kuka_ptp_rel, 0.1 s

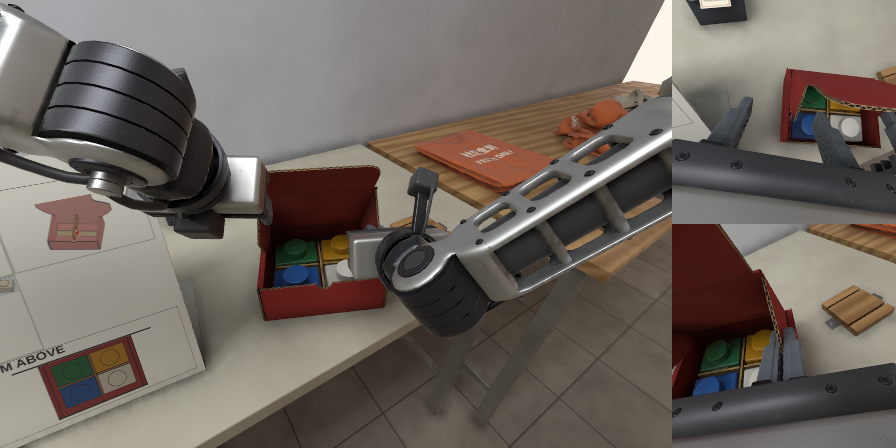R joints 120 19 -132 129 -156 73 128, 487 -60 116, 90 12 -41, 13 -99 -1, 2. L joints 143 33 -125 130 -102 64 97, 435 126 184, 66 4 -75, 2 -100 -4, 69. Torso joints 304. Base. Head 0 36. Camera 127 0 392, 81 0 -59, 0 -100 0

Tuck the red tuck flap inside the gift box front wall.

R: GRIP(0.0)
L: PTP_REL {A1 -0.28, A2 0.90, A3 1.53, A4 -3.45, A5 6.06, A6 -0.42, A7 -12.21}
L: GRIP(75.2)
